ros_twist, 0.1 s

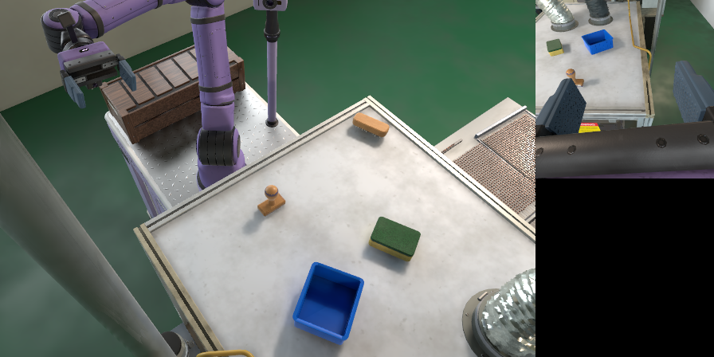R 350 -345 285, 99 3 -12, 5 -99 16, 94. Camera 1044 -454 856, -48 34 -81, 58 81 -1

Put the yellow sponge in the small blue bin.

twist: {linear: {x: 0.106, y: -0.015, z: -0.019}, angular: {x: 0.00, y: 0.00, z: 0.00}}
gripper: {position: 0.094}
